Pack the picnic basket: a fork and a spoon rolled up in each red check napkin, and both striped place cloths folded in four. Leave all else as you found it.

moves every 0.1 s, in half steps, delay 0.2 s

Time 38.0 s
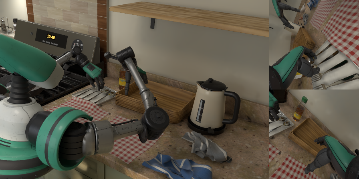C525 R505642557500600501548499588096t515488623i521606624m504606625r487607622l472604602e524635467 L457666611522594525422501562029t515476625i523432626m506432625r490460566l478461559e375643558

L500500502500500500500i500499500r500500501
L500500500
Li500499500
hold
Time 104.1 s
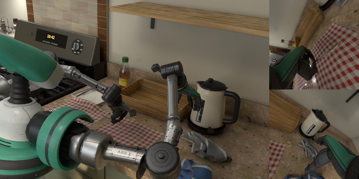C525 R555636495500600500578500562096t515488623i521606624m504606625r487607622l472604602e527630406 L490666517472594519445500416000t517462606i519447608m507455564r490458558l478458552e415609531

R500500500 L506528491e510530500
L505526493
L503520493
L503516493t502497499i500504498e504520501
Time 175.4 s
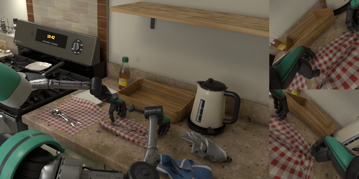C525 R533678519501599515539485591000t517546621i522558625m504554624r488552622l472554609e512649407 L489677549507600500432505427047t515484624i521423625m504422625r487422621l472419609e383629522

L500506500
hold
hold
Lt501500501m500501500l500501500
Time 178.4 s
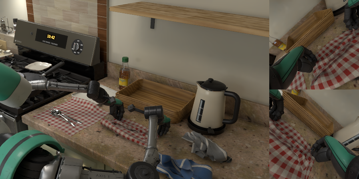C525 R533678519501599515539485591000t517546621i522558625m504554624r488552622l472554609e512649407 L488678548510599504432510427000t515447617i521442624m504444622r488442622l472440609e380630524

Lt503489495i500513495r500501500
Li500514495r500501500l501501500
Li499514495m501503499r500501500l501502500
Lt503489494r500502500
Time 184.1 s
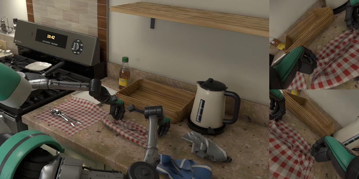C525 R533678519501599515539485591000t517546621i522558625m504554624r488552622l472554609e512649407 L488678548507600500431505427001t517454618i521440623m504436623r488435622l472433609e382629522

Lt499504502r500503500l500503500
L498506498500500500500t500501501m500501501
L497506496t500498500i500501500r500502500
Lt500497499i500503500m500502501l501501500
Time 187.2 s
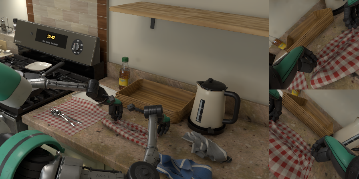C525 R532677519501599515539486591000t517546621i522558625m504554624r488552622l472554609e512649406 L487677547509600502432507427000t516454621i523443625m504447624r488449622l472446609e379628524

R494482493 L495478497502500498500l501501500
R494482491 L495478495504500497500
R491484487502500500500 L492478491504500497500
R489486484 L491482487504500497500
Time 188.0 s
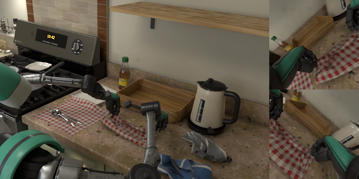C525 R529670514502598518539483591000t517546621i522558625m504554624r488552622l472554609e513646401 L484669544513599506432514428000t516454621i523443625m504447624r488449622l473447609e375624525

R485492475504500499500 L486490480505500495500
R485496475504500499500 L486494480505500495500
R485500475506500499500 L485496479505500495500
R485502475506500499500 L485500479505500495500
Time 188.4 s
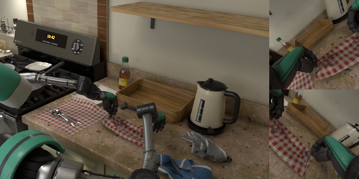C525 R526668509503598521539479590000t517546621i522558625m504554624r488552622l472554609e513645394 L482666540517598511433520428000t516454621i523443625m504447624r488449622l473447609e371622527

R484504473505500497500 L487502476505500495500
R485504475505500497500 L487504476505500497500e488496502
R485506475506500499500 L485504479505500497500e488496502
R485506477506500499500 L486506480504500497500e488498502
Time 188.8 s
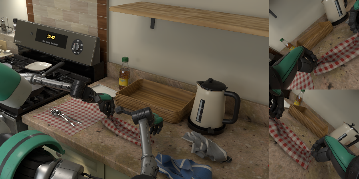C525 R523668504505597525538475589000t517546621i522558625m504554624r488552622l472554609e512644386 L479666536521597515434525429000t516454621i523443625m504447624r488449622l473447609e367623528

R485508477506498499500 L488508480504500497500
R485510479 L488510482504500497500
R486514480504500499500 L488512482504500497500
R488514482 L489512484
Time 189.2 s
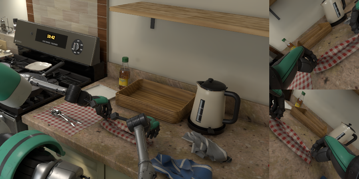C525 R519670499507595530538470588000t517546621i522558625m504554624r488552622l472554609e511642379 L476667531524595518435530430000t516454621i523443625m504447624r488449622l473447609e365622528

R490514482504500499500 L490512484502500498500
R488510482 L490512484502500498500
R489508484502500500500 L491510487504500497500
R494506489 L494508491
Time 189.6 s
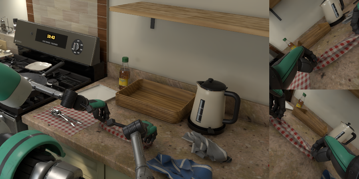C525 R517673495508594532537467587000t517546621i522558625m504554624r488552622l472554609e510640373 L474670528526595520436532431000t516454621i523443625m504447624r488449622l473447609e364624529

R497504495502500500500 L497506495
R500502498 L497502496
hold
hold
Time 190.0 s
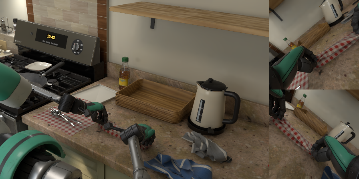C525 R515674493508594534537466586000t517546621i522558625m504554624r488552622l472554609e509638370 L473672526527594521436534431000t516454621i523443625m504447624r488449622l473447609e363625529

hold
hold
hold
hold
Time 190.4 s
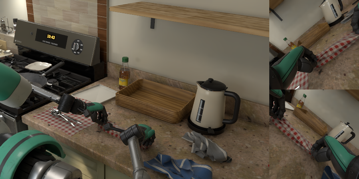C525 R515674493508594534537466586000t517546621i522558625m504554624r488552622l472554609e509638370 L472672526527594521436534431000t516453621i523443625m504447624r488449622l473447609e363625529

hold
hold
L500500500
hold
hold
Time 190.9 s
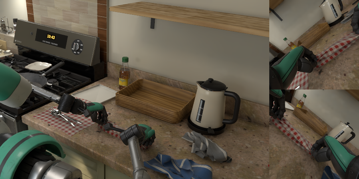C525 R515674493508594534537466586000t517546621i522558625m504554624r488552622l472554609e509638370 L472672526527594521436534431000t516453621i523443625m504447624r488449622l473447609e363625529

hold
hold
hold
hold
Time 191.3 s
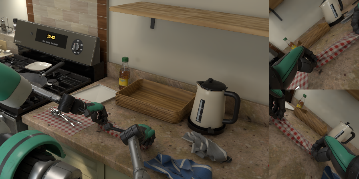C525 R515674493508594534537466586000t517546621i522558625m504554624r488552622l472554609e509638370 L472672526527594521436534431000t516453621i523443625m504447624r488449622l473447609e363625529

hold
hold
hold
hold
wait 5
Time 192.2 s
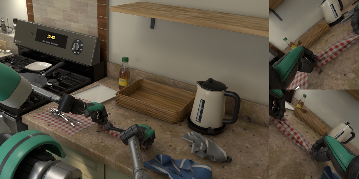C525 R515674493508594534537466586000t517546621i522558625m504554624r488552622l472554609e509638370 L472672526527594521436534431000t516453621i523443625m504447624r488449622l473447609e363625529

hold
hold
hold
hold
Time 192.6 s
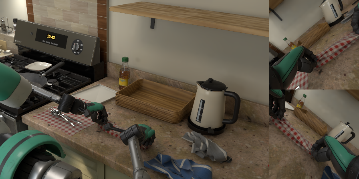C525 R515674493508594534537466586000t517546621i522558625m504554624r488552622l472554609e509638370 L472672526527594521436534431000t516453621i523443625m504447624r488449622l473447609e363625529

hold
hold
hold
hold
hold
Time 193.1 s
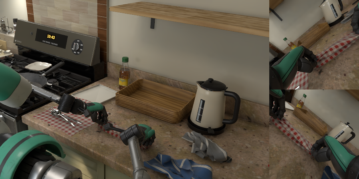C525 R515674493508594534537466586000t517546621i522558625m504554624r488552622l472554609e509638370 L472672526527594521436534431000t516453621i523443625m504447624r488449622l473447609e363625529

hold
hold
hold
hold
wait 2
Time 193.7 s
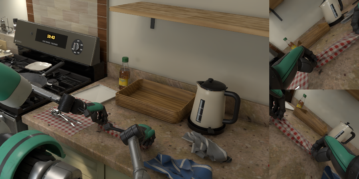C525 R515674493508594534537466586000t517546621i522558625m504554624r488552622l472554609e509638370 L472672526527594521436534431000t516453621i523443625m504447624r488449622l473447609e363625529

hold
hold
hold
hold
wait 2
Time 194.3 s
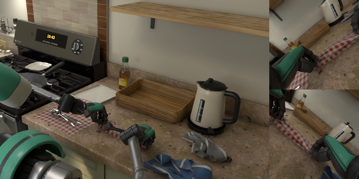C525 R515674493508594534537466586000t517546621i522558625m504554624r488552622l472554609e509638370 L472672526527594521436534431000t516453621i523443625m504447624r488449622l473447609e363625529

hold
hold
hold
hold
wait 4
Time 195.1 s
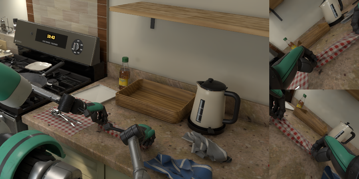C525 R515674493508594534537466586000t517546621i522558625m504554624r488552622l472554609e509638370 L472672526527594521436534431000t516453621i523443625m504447624r488449622l473447609e363625529

hold
hold
hold
hold
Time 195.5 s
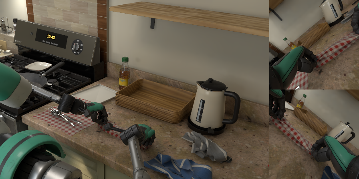C525 R515674493508594534537466586000t517546621i522558625m504554624r488552622l472554609e509638370 L472672526527594521436534431000t516453621i523443625m504447624r488449622l473447609e363625529

hold
hold
hold
hold
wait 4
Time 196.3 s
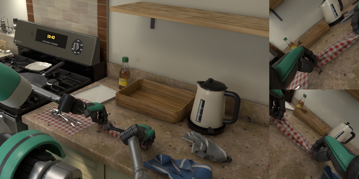C525 R515674493508594534537466586000t517546621i522558625m504554624r488552622l472554609e509638370 L472672526527594521436534431000t516453621i523443625m504447624r488449622l473447609e363625529

hold
hold
hold
hold
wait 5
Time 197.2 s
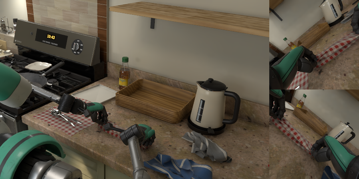C525 R515674493508594534537466586000t517546621i522558625m504554624r488552622l472554609e509638370 L472672526527594521436534431000t516453621i523443625m504447624r488449622l473447609e363625529

hold
hold
hold
hold
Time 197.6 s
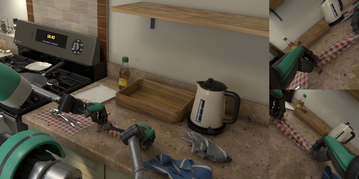C525 R515674493508594534537466586000t517546621i522558625m504554624r488552622l472554609e509638370 L472672526527594521436534431000t516453621i523443625m504447624r488449622l473447609e363625529

hold
hold
hold
hold
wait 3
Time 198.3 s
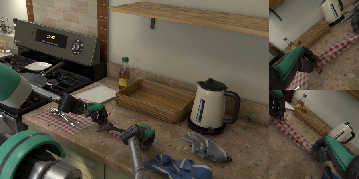C525 R515674493508594534537466586000t517546621i522558625m504554624r488552622l472554609e509638370 L472672526527594521436534431000t516453621i523443625m504447624r488449622l473447609e363625529

R498500498 L500500498
R497500496 L497500496
R496502493 L494500491
R494502491 L492502489
R492502489 L491502487e496496501
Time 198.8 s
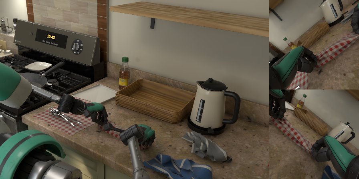C525 R515675493508594534537466586000t517546621i522558625m504554624r488552622l472554609e508638370 L472672526527594521436534431000t516453621i523443625m504447624r488449622l473447609e363625529

R492502489 L491504486e496496501
R494504489 L491504486e498498500
R494504489498500500500 L491506487e498500500
R494506489 L493508487498500502500
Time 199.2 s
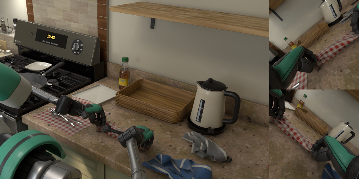C525 R514675491508594534537466586000t517546621i522558625m504554624r488552622l472554609e508637368 L470673523527594521436534431000t516453621i523443625m504447624r488449622l473447609e362625529

R494504491496500501500 L494510489496500503500
R494506491 L494510489496500503500
R494504493496500501500 L494510491
R496504493 L494506493498500502500
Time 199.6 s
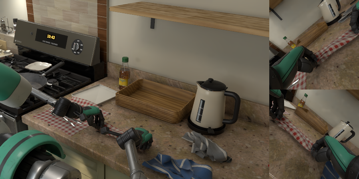C525 R512676488508594532537467587000t517546621i522558625m504554624r488552622l472554609e507635367 L469674520526594520436533431000t516453621i523443625m504447624r488449622l473447609e362625529

R497502496 L497504495
hold
hold
hold
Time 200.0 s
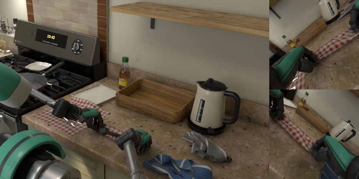C525 R512677487508595530537469587000t517546621i522558625m504554624r488552622l472554609e507635366 L468676519525595519435531430000t516453621i523443625m504447624r488449622l473447609e362625529

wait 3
Ri498484494
Rt501516492i498487495m501497498r500502500l500502500 Lt502484492i497513494m500503498r500498500l499498500
Rt500501499i499496498m500503500r500507500l499507501 Lt500499499i498504498m500496500r500493500l500494500
Rt499487502i500504500m500509501r500510500l500508500 Lt499513503i499495500m500490501r500493499l500492500
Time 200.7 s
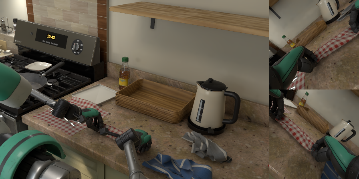C525 R512677487508595530537469587000t516546621i521558625m504554624r488552622l472554609e507635366 L468676519525595519435531430000t516454621i523443625m504447624r488449622l473447609e363625529

Rt499483503i500506500m500510501r500510500l500507500 Lt500518503i500493500m500489501r500490500l500492500
Rt499483503i500507501m500508501r500507500l500507500 Lt500518503i500492500m500491501r500492500l500491500
Rt500492502i500503501m500503501l501505500 Lt500508501i500496500m500497501
hold
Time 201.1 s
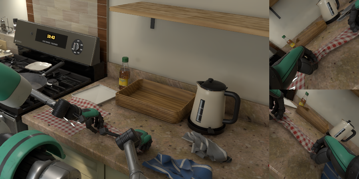C525 R512677487508595530537469587014t515534623i521563625m504563625r488563622l472563609e507635366 L468676519525595519435531430015t515467624i521437625m504437625r488439621l472438609e363625529

Rt500496501 Lt500499500i500501500
Lm500501500
Rt499495501
hold
Rt499494501
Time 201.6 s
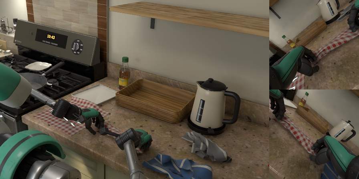C525 R512677487508595531537469587018t515531624i521564626m504564626r488565622l473567609e507635366 L468676519525595519435531430020t515471624i521436625m504435625r488436621l472433609e363625529

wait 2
Rt499494501
hold
Rt499494501
Rt499493501
R498502498 L500498500
R498498498498500500500 L500494498
R499494496496500503500 L499488496496500503500
R499488496495500503500 L499484494
